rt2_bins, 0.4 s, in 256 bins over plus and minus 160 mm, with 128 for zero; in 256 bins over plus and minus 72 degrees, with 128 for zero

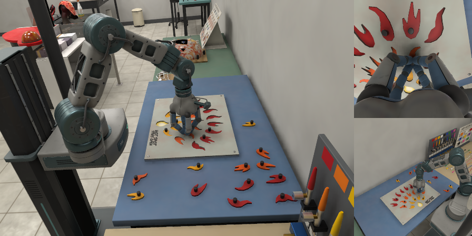R 423 43 32, 0 0 -100, -98 -22 1, 6, tips 0 -13 157, 11 0 157, 0 12 157, -14 0 157. Base. Camera 459 -831 642, -7 84 -53, 100 2 -9

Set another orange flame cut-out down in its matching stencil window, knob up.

0 128 128 128 128 128 128 238 128 117 133 144 129 135 128 142 135 113 129 135 128 128 128
